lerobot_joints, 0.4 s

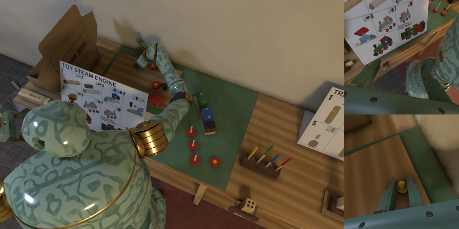R joints 50 41 -23 72 -134 77 -56, 660 -367 28, 52 36 -77, 57 -82 0, 22. L joints 78 70 -57 134 -86 76 -56, 370 143 218, -5 -71 -70, -100 7 0, 84. Torso joints 242. Base. Camera -233 -185 1131, 42 -18 -89, -40 -91 -1
{"right_j1.pos": 49.6, "right_j2.pos": 41.5, "right_j3.pos": -22.6, "right_j4.pos": 71.7, "right_j5.pos": -134.1, "right_j6.pos": 77.2, "right_j7.pos": -55.9, "right_grip.pos": 20, "left_j1.pos": 77.9, "left_j2.pos": 69.5, "left_j3.pos": -57.1, "left_j4.pos": 134.0, "left_j5.pos": -85.9, "left_j6.pos": 75.9, "left_j7.pos": -56.3, "left_grip.pos": 76, "t1.pos": 241.7, "forward.pos": 0.0, "left.pos": 0.0, "turn_left.pos": 0.0}

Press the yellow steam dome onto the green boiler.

{"right_j1.pos": 50.1, "right_j2.pos": 42.4, "right_j3.pos": -22.7, "right_j4.pos": 73.0, "right_j5.pos": -134.0, "right_j6.pos": 78.3, "right_j7.pos": -55.2, "right_grip.pos": 0, "left_j1.pos": 77.9, "left_j2.pos": 69.6, "left_j3.pos": -57.1, "left_j4.pos": 134.0, "left_j5.pos": -85.8, "left_j6.pos": 75.9, "left_j7.pos": -56.3, "left_grip.pos": 76, "t1.pos": 241.7, "forward.pos": 0.0, "left.pos": 0.0, "turn_left.pos": 0.0}
